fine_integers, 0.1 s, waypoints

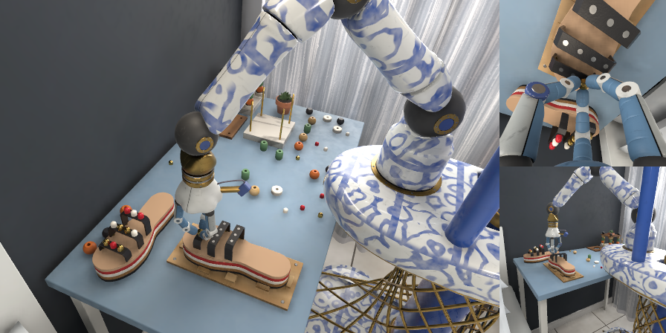R 425 322 882, 1 0 -100, -6 100 0, 9, tips 0 -12 146, 12 6 146, -11 6 146. Base. Camera 145 742 1490, 29 -70 -65, -90 -43 6
42549,32243,88162,-904,31292,-19,896,0,-1178,14618,1187,631,14618,-1067,595,14642,0,0,0

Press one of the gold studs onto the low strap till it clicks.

42456,32417,87497,-904,31293,-21,0,0,-834,14470,666,349,14365,-538,291,14369,36,53,1
